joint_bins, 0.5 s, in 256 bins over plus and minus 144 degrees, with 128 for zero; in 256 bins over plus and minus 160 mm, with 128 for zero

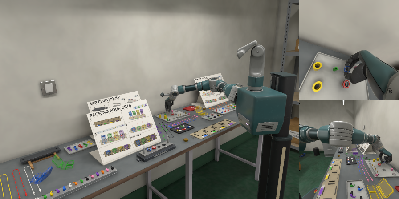R joints 108 89 -118 75 57 -64 72, 429 -705 49, 1 0 -100, 25 -97 0, 16, tips 15 31 124, 24 63 125, 6 62 125, -10 40 61, -21 40 55. Torso joints 604. Base. Camera 640 1098 668, -3 -96 -27, -100 4 -5

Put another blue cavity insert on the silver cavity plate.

132 130 137 136 126 114 126 3 128 131 127 127 126 128 127 126 128 128 129 125 128 129 126 128 128 128 128
